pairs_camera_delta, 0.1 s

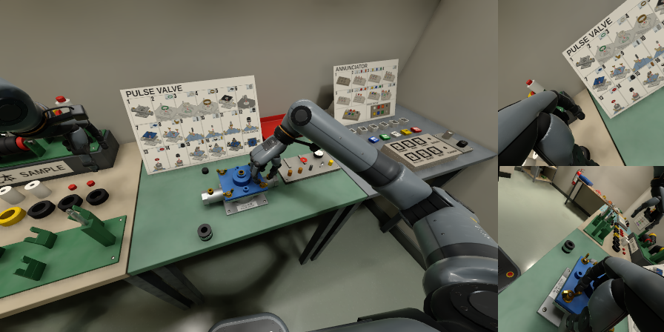R 47 34 570, 0 70 71, -95 22 -23, 19, tips 17 22 124, 26 71 125, 6 44 75, -13 40 66. L -389 -28 452, 0 71 71, 39 65 -65, 46, tips 17 -4 124, 27 -89 125, 6 -44 75, -13 -40 66. Base. Head -8 45. Camera 534, 0 -71 -71

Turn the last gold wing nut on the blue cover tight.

R: position x=+19 y=-9 z=+10 rotation rx=+0.2 ry=+0.1 rz=+0.2 grip=+1 thumb thumb_x=+0 thumb_y=-1 thumb_z=+0 index index_x=+0 index_y=+1 index_z=+0 middle middle_x=+0 middle_y=+0 middle_z=+0 ring ring_x=+0 ring_y=+0 ring_z=+0 | L: position x=+0 y=+0 z=+1 grip=+1 thumb thumb_x=+0 thumb_y=+0 thumb_z=+0 index index_x=+0 index_y=+0 index_z=+0 middle middle_x=+0 middle_y=+0 middle_z=+0 ring ring_x=+0 ring_y=+0 ring_z=+0 | base forward=+0 left=+0 turn_left=+0.1 | head pan=-0.1 tilt=+0.0
